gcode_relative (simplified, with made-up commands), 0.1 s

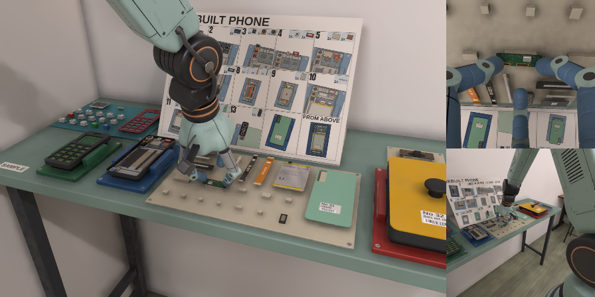R 485 -78 25, 31 1 -95, 38 91 14, 38, tips 0 -29 147, 23 14 146, -23 13 146. Camera -39 -345 397, 79 38 -48, 42 -91 -2

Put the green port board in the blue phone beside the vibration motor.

G91 G1 X-0.1 Y0.0 Z3.7 A0.0 B0.0 C0.0 S36.2
